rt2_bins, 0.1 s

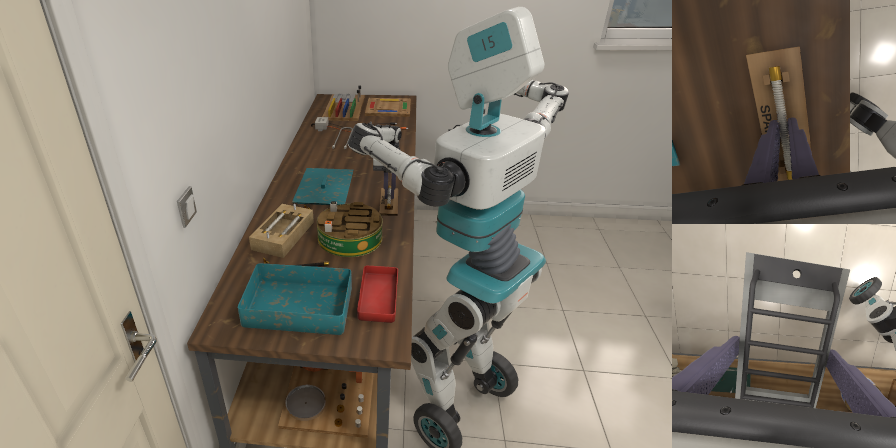R 418 -523 158, 0 0 -100, -58 81 0, 120. L 473 -45 34, 0 0 -100, -76 -66 0, 13. Base. Camera -679 1252 1025, 63 -55 -54, -67 -74 -3

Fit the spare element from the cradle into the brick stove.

0 128 128 128 128 128 128 37 128 128 131 128 128 128 239 128 128 128
